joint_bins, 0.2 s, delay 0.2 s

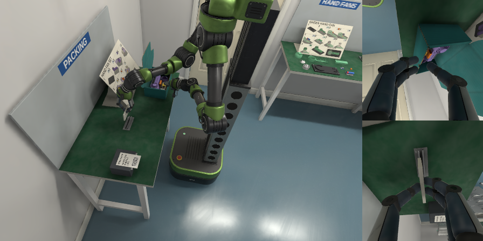R joints -51 30 67 -26 -64 -123, 507 257 136, -1 18 -98, -100 -4 0, 1, tips 0 -10 144, 12 9 146, -12 9 146. L joints -66 -37 121 -70 -47 -62, 292 -21 133, 40 -56 -73, 91 17 37, 16, tips 0 17 146, 12 -16 146, -12 -16 147. Torso joints 722. Base. Camera 109 1027 1083, 5 -63 -78, -98 -17 8

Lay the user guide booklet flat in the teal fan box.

128 128 128 128 128 128 0 128 128 128 128 128 128 128 128 128 128 128 128 128 128 128 32 128 128 128 128 128 128 128 128 128 128 128 128 128
